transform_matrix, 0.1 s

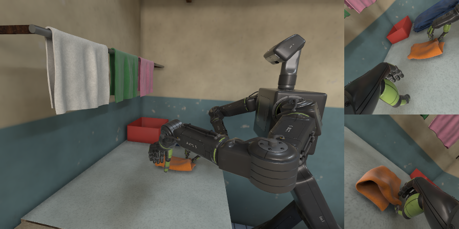R 432 -87 28, 47 -4 -88, 88 -5 47, 24, tips 15 27 124, 21 64 125, 4 67 125, -13 64 122, -28 66 109. L 506 227 132, 5 -7 -100, -61 79 -9, 49, tips 14 -15 125, 21 -79 125, 4 -79 125, -13 -80 121, -28 -82 109. Base. Camera 325 858 487, 23 -95 -21, -97 -24 4
right matrix: 0.060 0.882 0.468 0.432 0.998 -0.049 -0.036 -0.087 -0.009 0.470 -0.883 0.028; gripper: 0.024; thumb: 0.015 0.027 0.124; index: 0.021 0.064 0.125; middle: 0.004 0.067 0.125; ring: -0.013 0.064 0.122; little: -0.028 0.066 0.109
left matrix: -0.794 -0.606 0.046 0.506 -0.608 0.791 -0.072 0.227 0.007 -0.086 -0.996 0.132; gripper: 0.049; thumb: 0.014 -0.015 0.125; index: 0.021 -0.079 0.125; middle: 0.004 -0.079 0.125; ring: -0.013 -0.080 0.121; little: -0.028 -0.082 0.109
base: 0.000 0.000 0.000

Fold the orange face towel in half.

right matrix: 0.060 0.882 0.468 0.432 0.998 -0.049 -0.036 -0.086 -0.009 0.470 -0.883 0.028; gripper: 0.016; thumb: 0.015 0.031 0.124; index: 0.021 0.059 0.125; middle: 0.004 0.063 0.125; ring: -0.013 0.058 0.122; little: -0.028 0.061 0.109
left matrix: -0.794 -0.606 0.046 0.506 -0.608 0.791 -0.072 0.228 0.007 -0.086 -0.996 0.132; thumb: 0.015 -0.015 0.125; middle: 0.004 -0.080 0.125; little: -0.027 -0.081 0.109
